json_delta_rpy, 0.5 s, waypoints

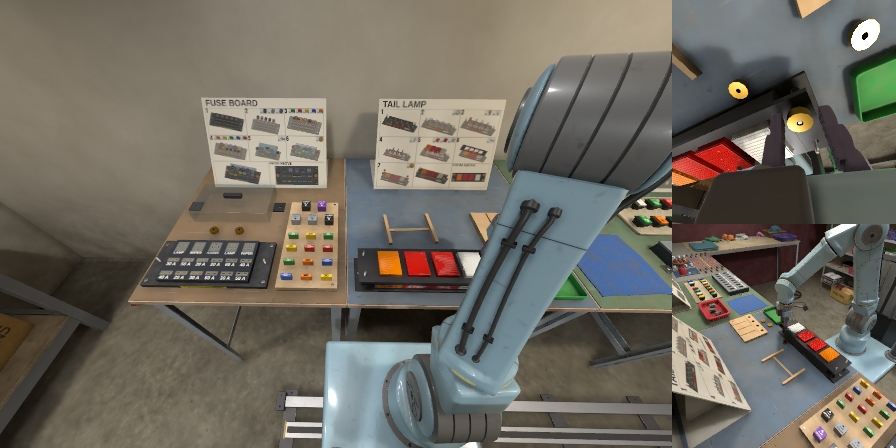R 368 -202 74, 0 1 -100, -25 -97 -1, 35. Base. Camera 18 186 575, 66 1 -76, 2 -100 0

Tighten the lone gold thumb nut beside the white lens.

{"arm": {"position": {"x": -10.8, "y": -3.3, "z": 0.4}, "rotation": {"roll": 0.0, "pitch": -0.2, "yaw": 42.5}, "grip": 0.20}, "base": {"forward": 0.0, "left": -0.2, "turn_left": 0.0}}
